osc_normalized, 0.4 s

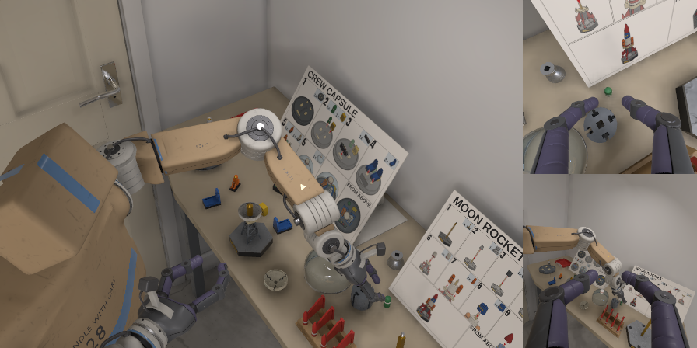R 299 30 482, 28 96 -7, 94 -26 20, 32, tips 0 -25 146, 0 24 147. L 575 351 79, 54 18 -82, 32 -95 0, 31, tips 0 24 146, 0 -24 146. Base. Camera 562 -607 1362, -18 69 -70, 97 24 -2

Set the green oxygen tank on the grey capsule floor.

[-0.002, 0.001, 0.000, 0.000, 0.000, 0.000, 0.49, 0.000, 0.000, 0.000, 0.000, 0.000, 0.000, 0.012, 0.026, -0.033, 0.012, 0.000, 0.027, 0.50, 0.000, 0.000, 0.000, 0.000, 0.000, 0.000, 0.000, 0.000, 0.000]
